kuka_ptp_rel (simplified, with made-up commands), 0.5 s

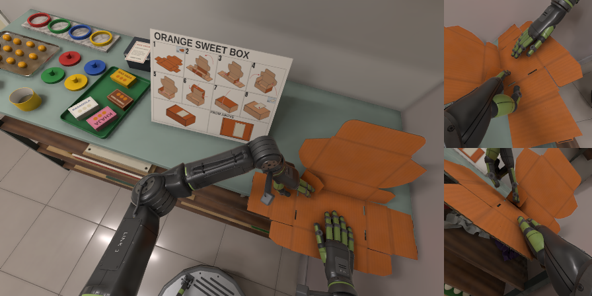R joints 14 27 -22 127 11 -71 24, 485 -147 811, 37 8 -93, 90 21 38, 30, tips 56 104 74, 27 144 97, 4 153 102, -18 145 97, -40 123 85. L joints 70 23 -56 79 76 -81 -19, 549 53 874, -3 8 -100, -39 92 9, 57, tips 34 -78 99, 27 -143 97, 7 -158 96, -9 -38 59, -21 -38 55. Torso joints 312. Base. Camera 275 140 1510, 43 19 -89, 51 -86 6

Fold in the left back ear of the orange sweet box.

R: PTP_REL {A1 -0.14, A2 -0.01, A3 -0.04, A4 -0.11, A5 -0.10, A6 0.22, A7 -0.01}
R: GRIP(14.5)
R: SET_index({index_x 0.9, index_y 0.0, index_z -0.3})
R: SET_middle({middle_x 1.1, middle_y -0.4, middle_z 1.2})
L: PTP_REL {A1 0.82, A2 -0.56, A3 -1.48, A4 -1.78, A5 0.70, A6 1.32, A7 -0.18}
L: GRIP(57.6)
L: SET_middle({middle_x -8.5, middle_y 2.9, middle_z 3.4})
SET_torso({t1 1.2})
